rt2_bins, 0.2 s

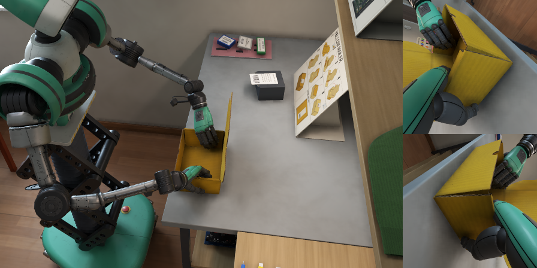R 506 -122 823, 61 6 -79, -6 100 4, 4, tips 17 40 123, 20 58 125, 4 59 125, -12 59 122, -28 59 109. L 501 118 821, 47 -3 -88, -1 100 -3, 21, tips 16 -39 124, 21 -75 125, 4 -74 125, -12 -72 122, -28 -73 110. Base. Camera 646 -1051 2000, -11 71 -70, 99 14 -1

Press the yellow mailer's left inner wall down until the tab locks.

0 128 128 128 128 128 128 255 128 128 128 128 128 128 128 128 128 128 128 128 128 128 128 128 128 128 127 129 128 255 129 121 124 128 132 127 128 131 128 128 129 128 128 128 128 128 128 128
